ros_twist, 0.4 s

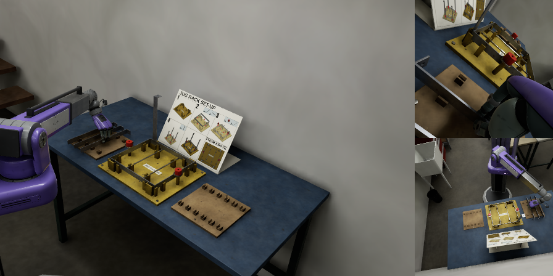R 488 466 26, 0 0 -100, 37 -93 0, 0, tips 15 39 122, 20 53 121, 4 53 123, -12 53 119, -28 75 108. Base. Camera -5 -1280 1105, 46 73 -50, 87 -49 9

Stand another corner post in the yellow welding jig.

twist: {linear: {x: 0.033, y: -0.047, z: 0.155}, angular: {x: 0.28, y: -0.07, z: 0.25}}
gripper: {position: 0.000}
thumb: {thumb_x: 0.000, thumb_y: 0.000, thumb_z: 0.000}
index: {index_x: 0.000, index_y: 0.000, index_z: 0.000}
middle: {middle_x: 0.000, middle_y: 0.000, middle_z: 0.000}
ring: {ring_x: 0.000, ring_y: 0.000, ring_z: 0.000}
little: {little_x: 0.000, little_y: 0.000, little_z: 0.000}
cmd_vel: {linear: {x: 0.000, y: 0.000}, angular: {z: 0.000}}
